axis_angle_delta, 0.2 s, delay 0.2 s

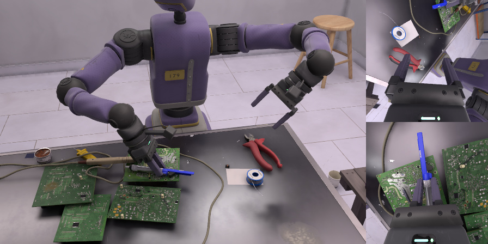R 451 -116 100, 18 46 -87, 93 -36 0, 16. L 439 169 231, -5 -65 -76, -66 -55 51, 68. Camera 1182 -161 735, -82 12 -56, 16 99 -2

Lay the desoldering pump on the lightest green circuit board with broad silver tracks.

right position: 0.0 0.0 0.0; gripper: 3.1
left position: 0.0 0.0 0.0
